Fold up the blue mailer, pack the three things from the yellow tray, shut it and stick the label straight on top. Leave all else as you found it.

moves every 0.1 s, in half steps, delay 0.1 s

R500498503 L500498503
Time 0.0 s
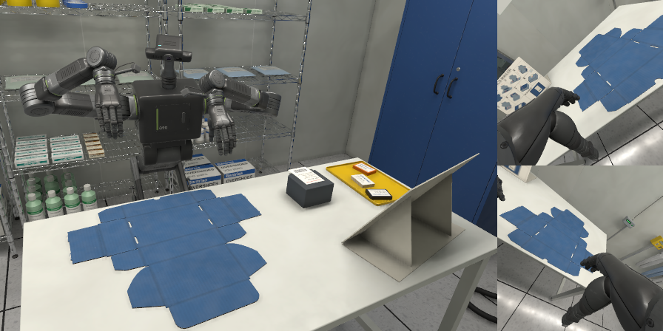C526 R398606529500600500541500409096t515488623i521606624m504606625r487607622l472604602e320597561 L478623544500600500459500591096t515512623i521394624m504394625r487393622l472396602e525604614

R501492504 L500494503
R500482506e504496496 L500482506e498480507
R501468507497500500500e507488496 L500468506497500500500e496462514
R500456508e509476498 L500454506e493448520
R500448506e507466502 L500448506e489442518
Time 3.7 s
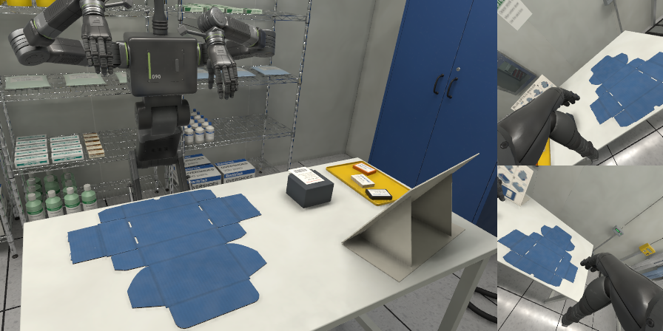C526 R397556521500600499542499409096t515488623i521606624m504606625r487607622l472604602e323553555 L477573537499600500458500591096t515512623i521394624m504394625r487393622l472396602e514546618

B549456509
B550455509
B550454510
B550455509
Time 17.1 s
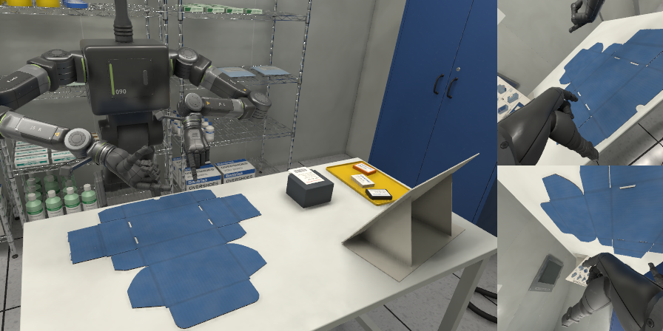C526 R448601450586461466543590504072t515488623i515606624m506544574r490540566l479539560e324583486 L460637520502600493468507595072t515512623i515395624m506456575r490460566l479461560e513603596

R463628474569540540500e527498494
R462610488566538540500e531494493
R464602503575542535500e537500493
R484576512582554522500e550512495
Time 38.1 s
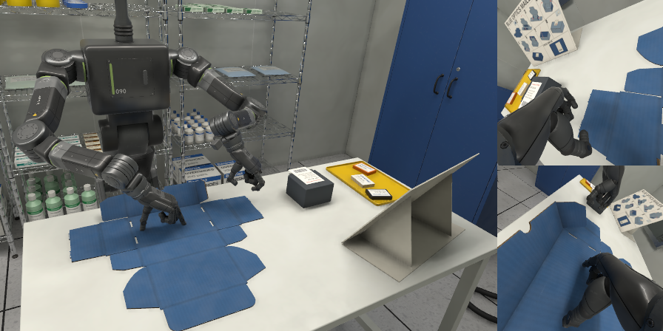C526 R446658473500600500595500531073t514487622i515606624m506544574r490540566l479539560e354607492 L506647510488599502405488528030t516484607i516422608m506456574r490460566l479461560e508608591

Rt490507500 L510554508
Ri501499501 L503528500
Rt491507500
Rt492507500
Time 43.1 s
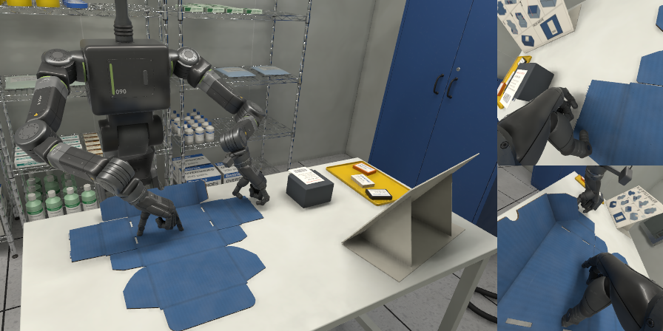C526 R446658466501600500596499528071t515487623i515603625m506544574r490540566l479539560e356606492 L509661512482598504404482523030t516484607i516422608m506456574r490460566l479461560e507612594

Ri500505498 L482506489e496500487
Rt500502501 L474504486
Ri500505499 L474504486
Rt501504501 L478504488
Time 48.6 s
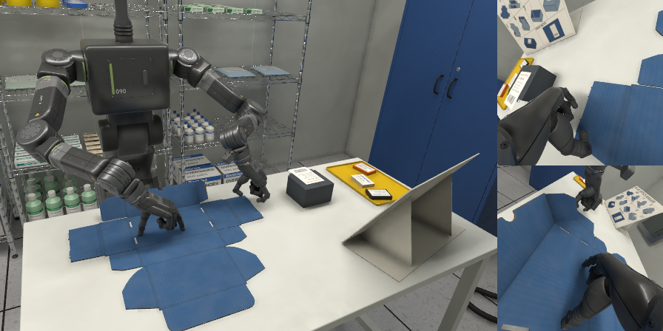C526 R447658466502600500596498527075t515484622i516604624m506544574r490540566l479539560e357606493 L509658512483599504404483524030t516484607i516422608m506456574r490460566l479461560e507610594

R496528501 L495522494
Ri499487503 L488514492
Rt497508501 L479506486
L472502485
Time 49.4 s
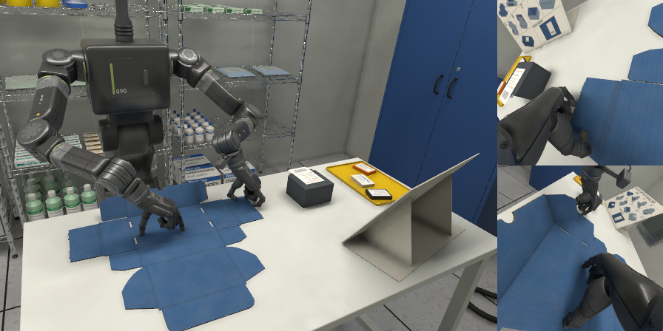C526 R448658466502600500596498527072t513486621i514601625m506544574r490540566l479539560e357606493 L504661510484599504404484522033t516484607i515416608m506456574r490460566l479461560e505613591

Rt500507502i501491502 L488492490i501509500
L486484488i502510499
Rt500507502 L485476487i502512498
Rt500507502i501491502 L481470485i502513498e505486487
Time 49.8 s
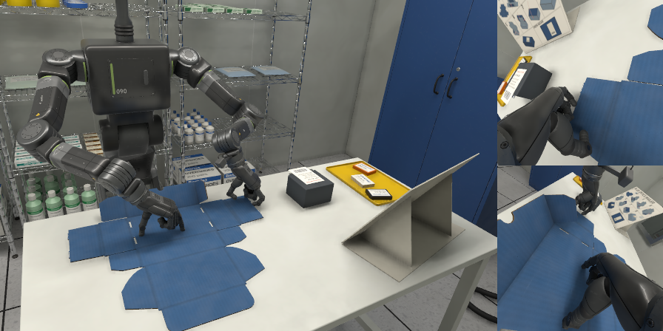C526 R448658466503600500596498527071t513486622i515599625m506544574r490540566l479539560e357606493 L504659510484599504404483522033t516484607i515416609m506456574r490460566l479461560e505613591

L478466485i502513497
Rt501506501 L473466482i502514497
Rt502506501 L466470480i503515497
L460472477i503515496
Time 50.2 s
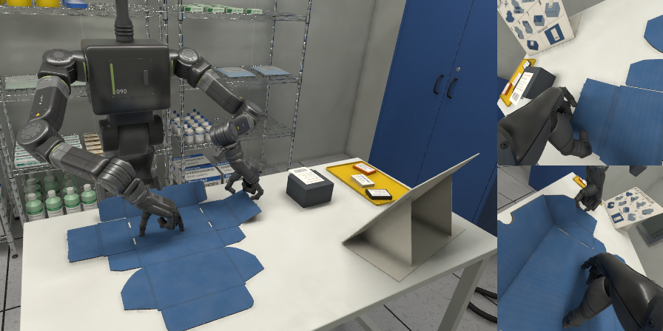C526 R448658466502600500596498527070t513487622i515599625m506544574r490540566l479539560e357606492 L502652509484599504404484522033t516484607i515417608m506456574r490460566l479461560e506610588

L462474473i503516496
Rt503505501 L496470466501504504500i503516496
Ri502492502 L538470452501500504500i502513499
L553480419500496503500
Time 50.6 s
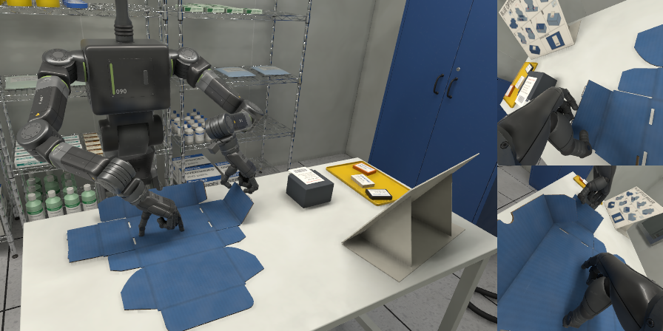C526 R447658466502600500596498527070t513487622i515600625m506544574r490540566l479539560e357606492 L500646505484599504404484522026t516484607i518431604m506456574r490460566l479461560e504608584

Rt503505501 L538498390500494500500i500500502
L504528380500494500500i499497502
Rt503505502 L482550394500494500500i499495502
Ri500491502 L470564422499494499500i499492501
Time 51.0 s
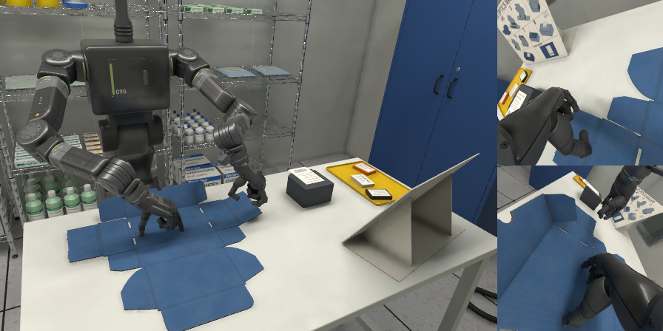C526 R447658465502600500596498527069t515488622i516601625m506544574r490540566l479539560e357606492 L506646487483598503403482519025t516484607i518432606m506456574r490460566l479461560e497603569

L467560449i499492501
Rt503505501 L477542475499498499500
L491518490
hold
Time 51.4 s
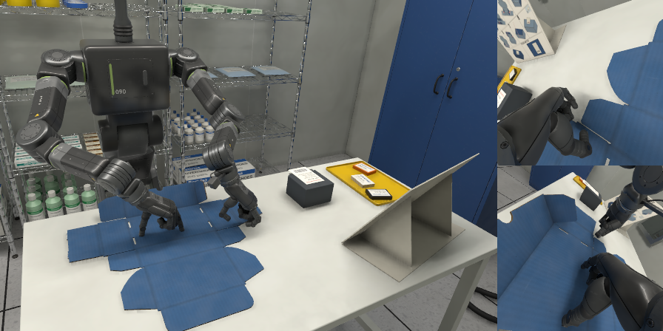C526 R448658465502600500596498528069t515487622i516600625m506544574r490540566l479539560e357606492 L500657476483598503403482516030t516484607i516423607m506456574r490460566l479461560e486604558

Rt503504501
hold
Ri500491502
Ri499492502
hold
Ri499492501
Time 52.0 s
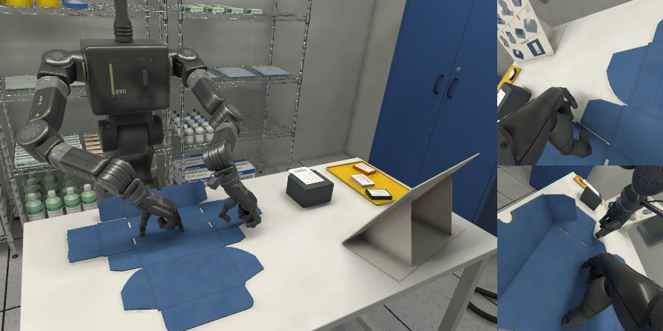C526 R447658465502600500596498528069t515488622i516600626m506544574r490540566l479539560e357606492 L500657476483598503403483516030t516484607i516422607m506456574r490460566l479461560e485604558

Ri499493501
Ri499494501
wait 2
Ri500494501
Rt504504501
hold
Ri500493502
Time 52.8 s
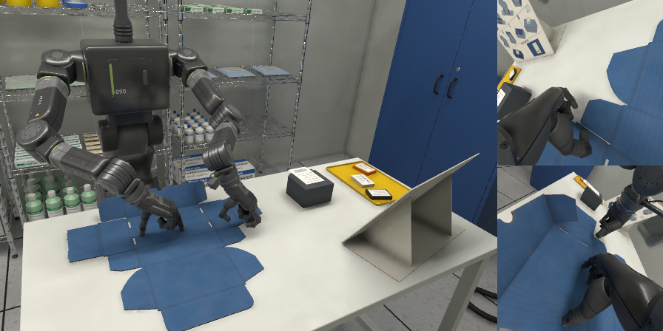C526 R447658465502600500596498528069t515488623i515601625m506544574r490540566l479539560e357606492 L500657476483598503403483516030t516484607i516422607m506456574r490460566l479461560e486604558

hold
Ri500492502
hold
Ri499492501
hold
Ri499493501
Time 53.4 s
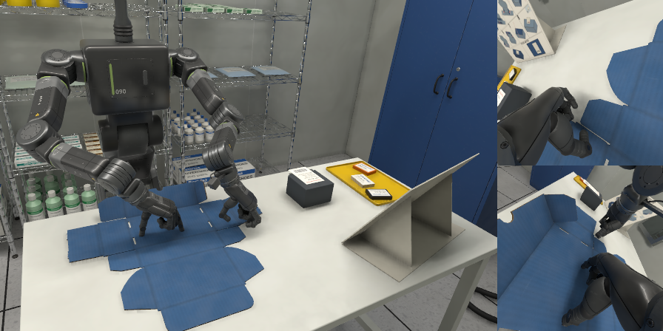C526 R447658465502600500596498528069t515488623i516600625m506544574r490540566l479539560e357606492 L500657476483598503403483516030t516484607i516422607m506456574r490460566l479461560e485604558

Ri499492502
hold
Ri499491502
hold
hold
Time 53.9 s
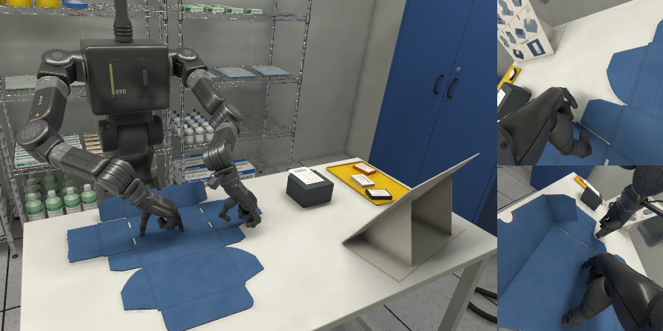C526 R447658465502600500596498528069t515488623i515600625m506544574r490540566l479539560e357606492 L500657476483598503403483516030t516484607i516422607m506456574r490460566l479461560e485604558

Ri500491502
hold
hold
Rt505504501
Ri500492501
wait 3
Ri499491502
hold
Rt504504500
R494532503 L499506499
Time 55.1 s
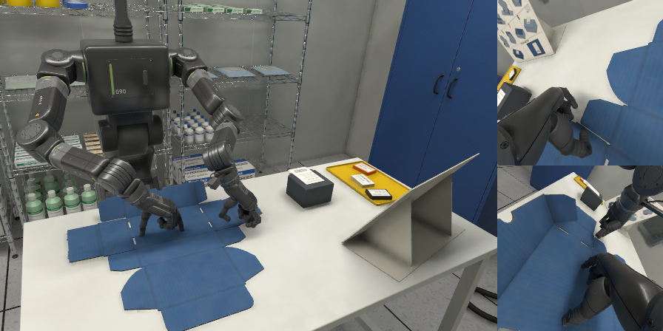C526 R447658465502600500596498528069t515488623i515600625m506544574r490540566l479539560e357606492 L500657476483598503403483516030t516484607i516422607m506456574r490460566l479461560e485604558

L496514498
R496532501t505504501 L493522495500498500500
R499532501 L493522495
Rt504505502 L490516492e490496492
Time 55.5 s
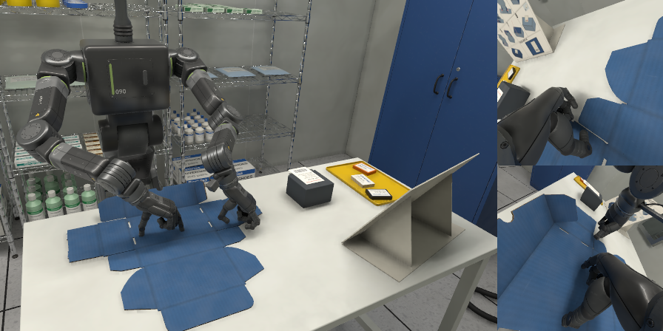C526 R447658465502600500596498528070t515487622i516600625m506544574r490540566l479539560e357606492 L500660476483598503403483515030t516484607i516422607m506456574r490460566l479461560e484605558

L486508491
R496532501t503506501 L481502488
Rt502506501 L481502488
L482504489
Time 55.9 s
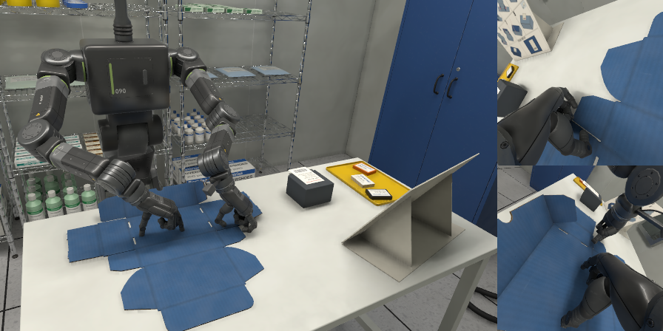C526 R448658465503600500596497528070t516486622i516598626m506544574r490540566l479539560e358606493 L498661474483599502403483515030t516484607i516422607m506456574r490460566l479461560e482604556

Rt503506501 L486504491
Rt503505501 L489500491i501505500
L489492491i501507500
L488480490i501508500
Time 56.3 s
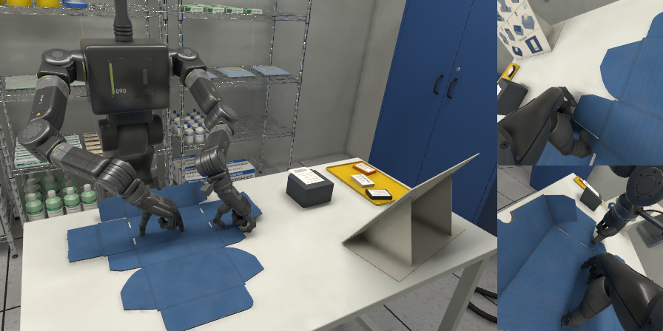C526 R448658465502600500596498528069t516487622i516599626m506544574r490540566l479539560e358606493 L496661474484599502402484514033t516484607i515417608m506456574r490460566l479461560e481604555

L485470489i502510499
Rt502505501i498493501 L479464486i502511498
L472462485i502513497
L464462481i502514497
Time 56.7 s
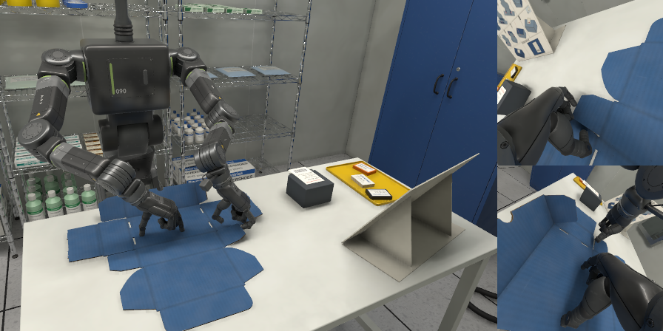C526 R448658465503600500596498528069t517487622i516598626m506544574r490540566l479539560e358606493 L495656473484599502402484513033t516484607i515416609m506456574r490460566l479461560e482602555

L456466478500508503500i503515497
L447474478500516503500i503515497
L443484476500524503500i502515497
Ri500494501 L450500481503532503500
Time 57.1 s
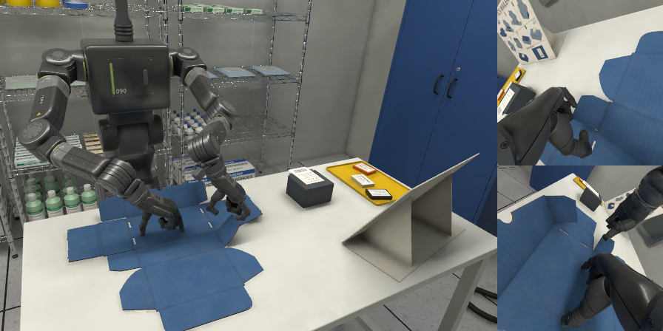C526 R448658465503600500596497528069t517487622i515598626m506544574r490540566l479539560e358606493 L491648471484599502403484516030t516484607i516422606m506456574r490460566l479461560e481599552

L468506489501538501500i501505500
L473504492501540501500i500500501
L469506490500542500500i500498502
L465508486500542500500i499496502
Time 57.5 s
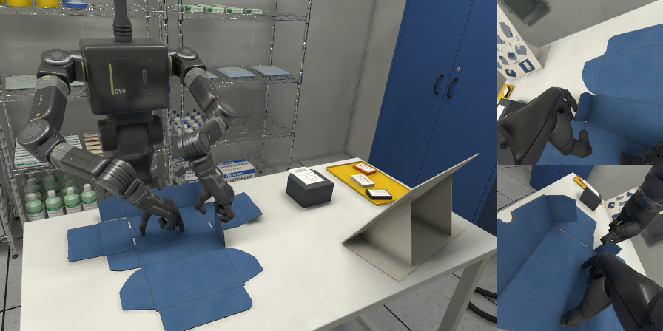C526 R448658465502600500596498528069t517488622i515599625m506544574r490540566l479539560e358605493 L482648468485599507409483539025t516484607i518432605m506456574r490460566l479461560e480601553

L464516484500542500500i499495501e503504503
Rt501504501 L469524487501540501500i499495501
L474530489501540501500i499495501
L482532492500542500500i499495501
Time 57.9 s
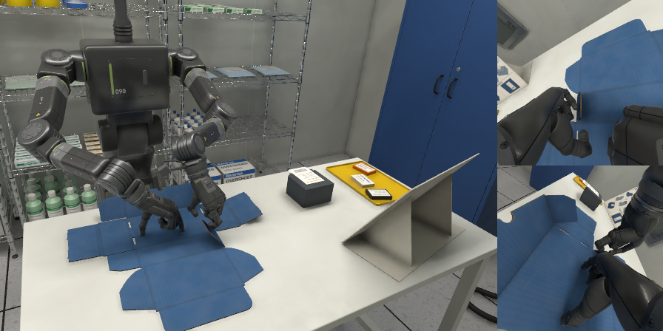C526 R448658465502600500596498528069t517488622i515598625m506544574r490540566l479539560e358606493 L475651466487599511423483562028t516484607i516426607m506456574r490460566l479461560e481602553

L487536495499542501500
L494534497499538501500
L499532499500532500500i500498500
L501522499500522500500
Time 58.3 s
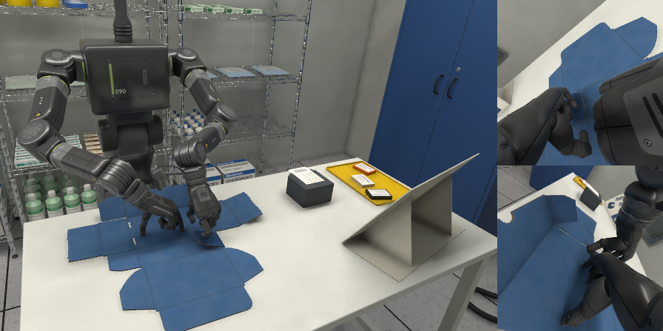C526 R448658465502600500596498528069t517488622i515598625m506544574r490540566l479539560e358606493 L472657465491599514443483581030t516484607i516422608m506456574r490460566l479461560e481604555

L503510500500512500500
L506476500499512501500
L511432501496520498500
L525392501492528497500e552458515
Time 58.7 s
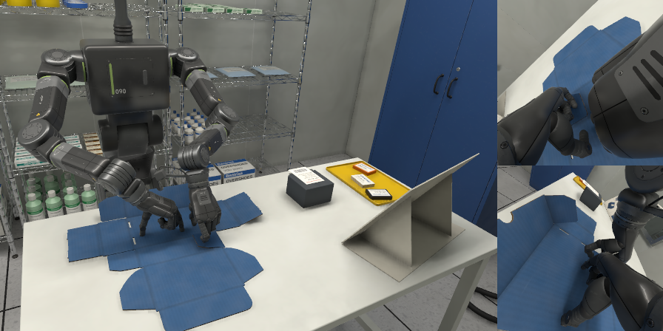C526 R448658465502600500596498528069t517487622i515598625m506544574r490540566l479539560e358606493 L473658465493599514453484587031t516484607i516421607m506456574r490460566l479461560e483605557

L535382503492530497500i500501500
L552388507492530497500
L562400509493530498500
L556428508493522498500i500501500
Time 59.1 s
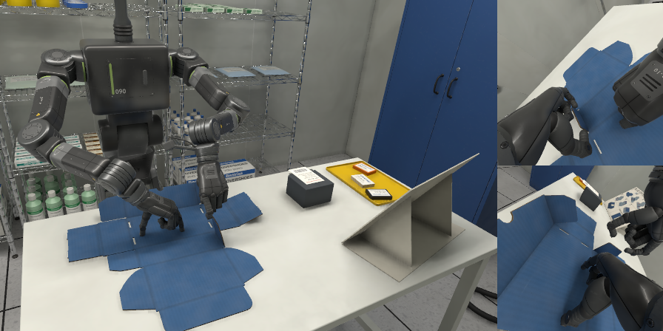C526 R448658465502600500596498528069t517488622i515598625m506544574r490540566l479539560e358606493 L479637466498600509471490595031t516484607i516421608m506456574r490460566l479461560e492597560

hold
hold
L500502497
hold
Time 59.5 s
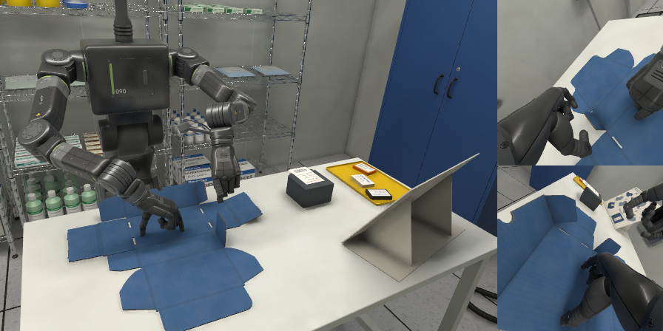C526 R448658465502600500596498528069t517487622i515598625m506544574r490540566l479539560e358606493 L486628467499600506480494598030t516484607i516422608m506456574r490460566l479461560e497593563

hold
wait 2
L503502497
hold
Ri500493501
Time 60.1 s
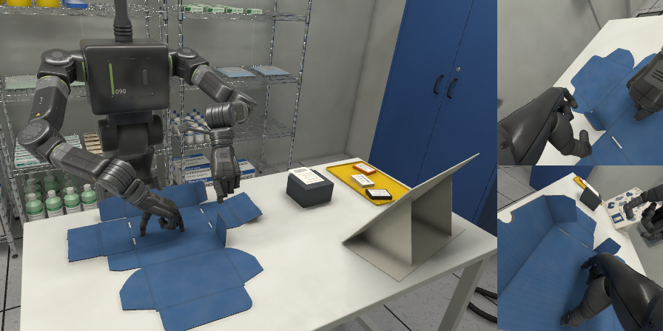C526 R448658465502600500596498528069t517487622i515598625m506544574r490540566l479539560e358606493 L486628467499600506480494598030t516484607i516422608m506456574r490460566l479461560e497593563

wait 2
Rt500504501i500493502
hold
Rt500504500
hold
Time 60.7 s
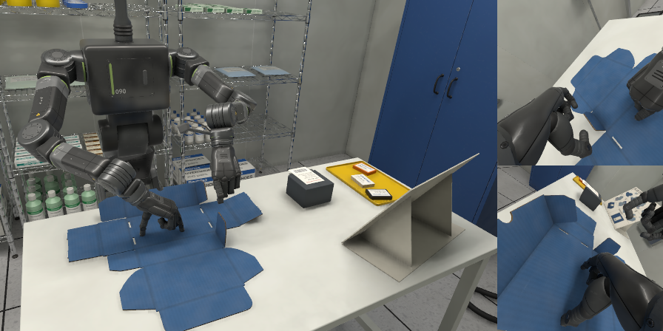C526 R448658465502600500596498528068t517487622i516598626m506544574r490540566l479539560e358606493 L486628467499600506480494598030t516484607i516422608m506456574r490460566l479461560e497593563

hold
Rt501504501i499494501
hold
Ri499495501
hold
Ri499496501
hold
Ri499497500
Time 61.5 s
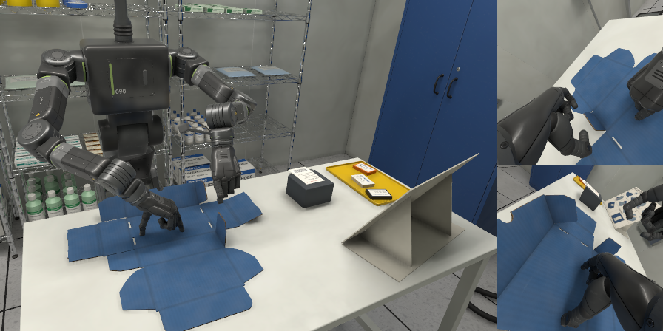C526 R448658465502600500596498528068t517488622i515598626m506544574r490540566l479539560e358606493 L486628467499600506480494598030t516484607i516422608m506456574r490460566l479461560e497593563

Rt500504501i499498500
Ri499499500
Ri499499500
hold
Rt500504501
hold
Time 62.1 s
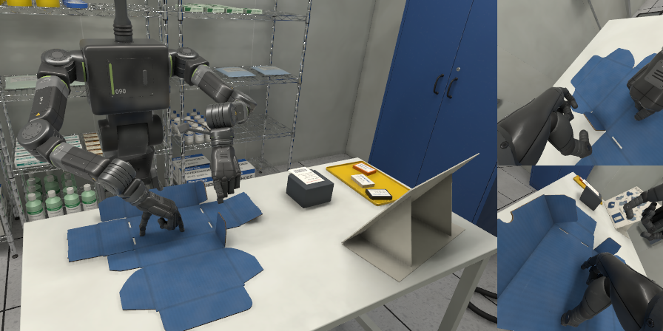C526 R448658465502600500596498528068t517488622i515599625m506544574r490540566l479539560e358606493 L486628467499600506480494598030t516484607i516422608m506456574r490460566l479461560e497593563

Rt500504500
Ri499498500
hold
Rt500504501
Ri499496501
R492510497500512503500t499516504i500490502 L487502506500514500500t499505507i499495507
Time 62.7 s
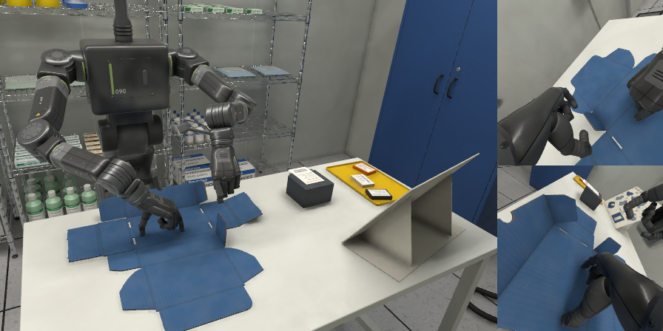C526 R448658465502600500596498528069t517488622i515600625m506544574r490540566l479539560e358606493 L486628467499600506480494598030t516484607i516422608m506456574r490460566l479461560e497593563

R481474488497532500500t499518500i500487495 L461506522499534501500t499509513i499489516
R471432480494550497500t499520494 L437512535497552503500t499513515i499488515
R464398481492558491500t499512490i499491489e413466476 L424510542497560503500t501517510i500484508
R451390496492558491500t500510485i500493487 L421514544496564501500t501517504i501485501
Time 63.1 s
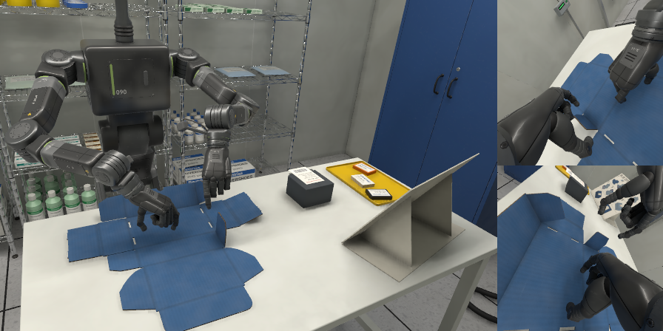C526 R445651462502600498600498506042t515508620i515585621m506544574r490540566l479539560e350605491 L478630470500600506504494600049t515496622i514409624m506456574r490460566l479461560e499596566

R436406512493560490500t501515496i501487495m501500498r500501498l500500499 L426526543496564501500t501512500i501489499
R423426532493560490500t500500499i500500498m501500500r500501500l500501500 L439544537497564503500t499507499
R416448547493562490500t500500499i500500499 L455560525498562504500
R411468557495562491500t500508496i501492496m500500499r500500499l500500499 L471568516497558503500
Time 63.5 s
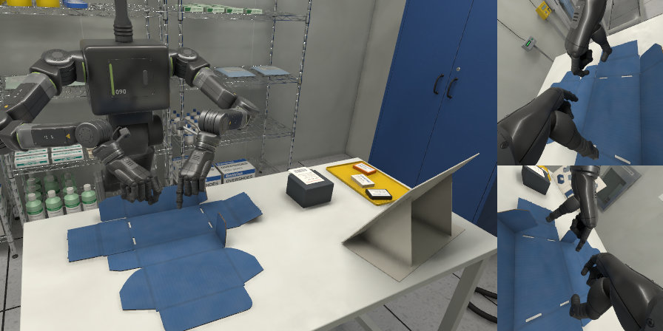C526 R434635464507599491595491471026t516519613i516576613m506544573r490540565l479539559e331599489 L466635477501600503541497591070t516511623i515395624m506456574r490460566l479461560e499601570

R409484564496560493500t501522492i503480492m500500497r500500497l500500497 L481570512497552503500
R406494566495560491500t500498497i500502497m500500501r500499500l500499500 L490564509497548503500
R408504568495560491500t500491498i499509499r500500502 L493556507497542503500
R416522563495558491500t500487500i498513501l500500502 L494546505497530500500
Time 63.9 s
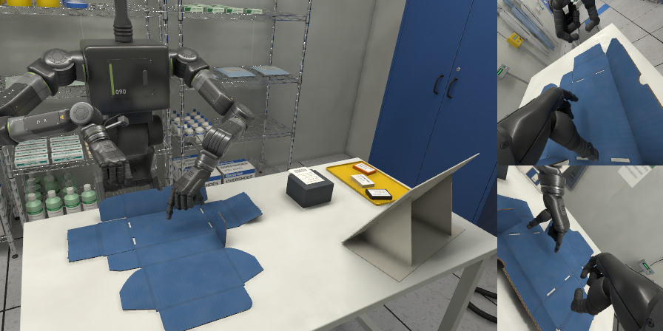C526 R414630476508598482572482433017t516525607i517570607m507544573r490540565l479539558e316602494 L461650480500600501573499568072t515512623i515395624m506456574r490460566l479461560e496606569

R427544553496556493500 L498536504499516499500e490506495
R443566538495554494500i500502500 L500532503e494504497
R461580517496550496500 L501528501
R482582495496546496500 L501530501
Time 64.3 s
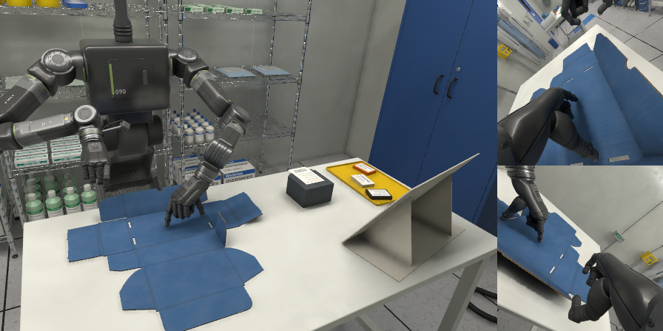C526 R400639485507597476541475412030t516516607i516578608m507544575r490540566l479539560e310610501 L460657480500600500580500560072t515512623i515395624m506456574r490460566l479461560e493608568

R494576476496544496500e533548521 L503530503
R503564468496540496500e538540515 L501530504
R508552461496536496500e539532510
R507538466497526497500 L504530504503500500500t500498501i500499500
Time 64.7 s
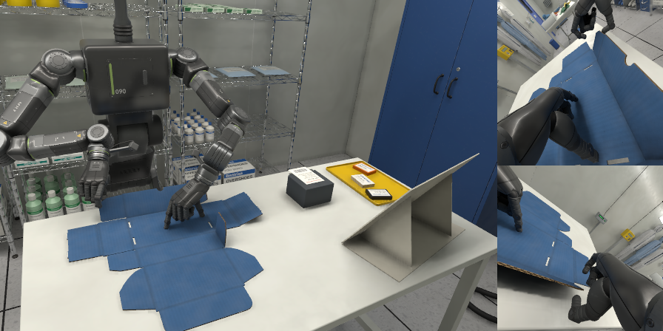C526 R399653480503596472514472405030t516516607i516578608m507544575r490540566l479539560e315620506 L460658480500600499580501560074t515514622i515395624m506456574r490460566l479461560e492609568

Lt500497501
L504530504
Lt500496501
hold
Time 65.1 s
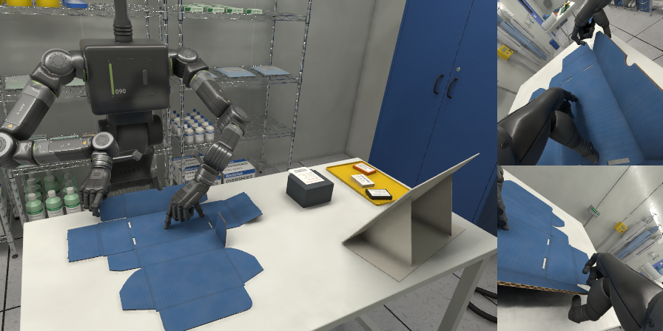C526 R399656477502596471505470405030t516516607i516578608m507544575r490540566l479539560e318623507 L460658480499600499580501560074t515514622i515395624m506456574r490460566l479461560e492609568

Lt500495501
Lt500495502
R504500496 Li500498499
R505500493
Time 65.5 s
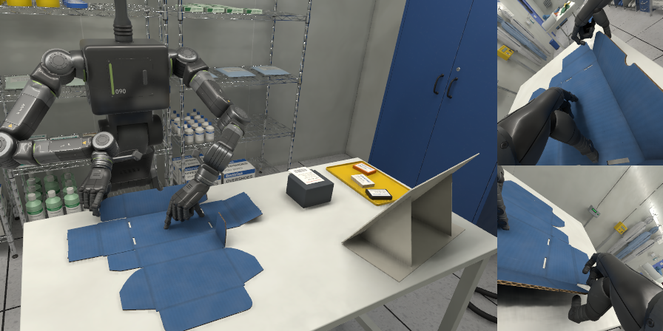C526 R399656477502596470506470405030t516516607i516578608m507544575r490540566l479539560e318623507 L460659480499600499580501560073t515514622i515395624m506456574r490460566l479461560e492609568

hold
Lt500494501
hold
Lt500493502
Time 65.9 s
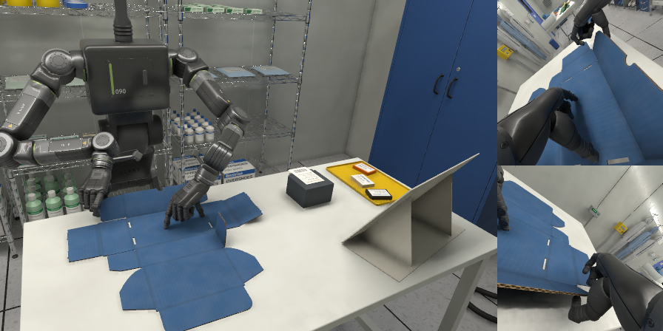C526 R400656477502596470506470405030t516516607i516578608m507544575r490540566l479539560e319623507 L460658480500600499580501560074t515514622i515394623m506456574r490460566l479461560e492609568

Li500500499
Li500502500
Li500503501
Lt500492502i500505502
